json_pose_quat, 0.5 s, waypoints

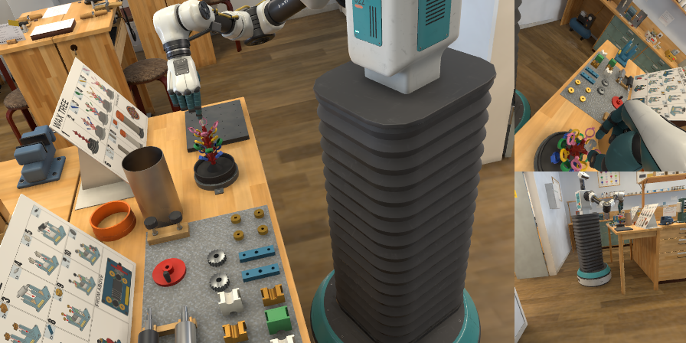R 385 -283 1062, -1 -4 -100, 41 91 -4, 8, tips 15 30 124, 16 64 125, 6 43 74, -10 40 66, -22 39 59. Base. Camera 746 743 1657, -34 -72 -60, -83 53 -16
{"arm": {"position": [0.385, -0.283, 1.062], "rotation": [0.003, -0.209, -0.978, 0.021], "gripper": 0.008, "thumb": [0.015, 0.030, 0.124], "index": [0.016, 0.064, 0.125], "middle": [0.006, 0.043, 0.074], "ring": [-0.010, 0.040, 0.066], "little": [-0.022, 0.039, 0.059]}, "base": [0.000, 0.000, 0.000]}

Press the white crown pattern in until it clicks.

{"arm": {"position": [0.386, -0.281, 1.065], "rotation": [0.001, -0.210, -0.978, 0.010], "gripper": 0.000, "thumb": [0.015, 0.038, 0.124], "index": [0.017, 0.055, 0.125], "middle": [0.006, 0.044, 0.073], "little": [-0.022, 0.040, 0.059]}}
